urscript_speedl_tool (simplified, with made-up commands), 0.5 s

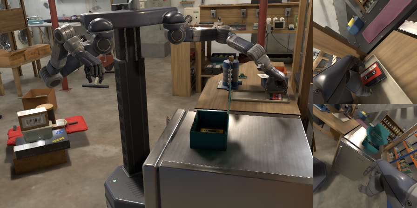R -290 382 1328, 0 100 1, 95 1 -33, 19, tips 15 23 125, 15 70 125, 6 44 74, -10 40 66, -21 40 59. L 596 548 1532, 4 99 13, -95 0 32, 46, tips 15 -5 124, 15 -89 125, 6 -43 74, -10 -40 66, -22 -39 60. Base. Camera 1438, -2 36 93, 100 5 0

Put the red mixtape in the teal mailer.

right: speedl(in_tool([0.000, 0.000, 0.000, 0.00, 0.00, 0.00]), a=5)
right: rq_move(206)
right: set_thumb([0.000, 0.000, 0.000])
right: set_index([0.000, 0.000, 0.000])
right: set_middle([0.000, 0.000, 0.000])
right: set_ring([0.000, 0.000, 0.000])
right: set_little([0.000, 0.000, 0.000])
left: speedl(in_tool([0.008, -0.003, 0.045, 0.02, 0.01, 0.03]), a=5)
left: rq_move(134)
left: set_thumb([0.000, 0.000, 0.000])
left: set_index([0.000, 0.002, 0.000])
left: set_middle([0.000, 0.000, 0.000])
left: set_ring([0.000, 0.000, 0.000])
left: set_little([0.000, 0.000, 0.000])
set_base([0.000, 0.000, 0.000])
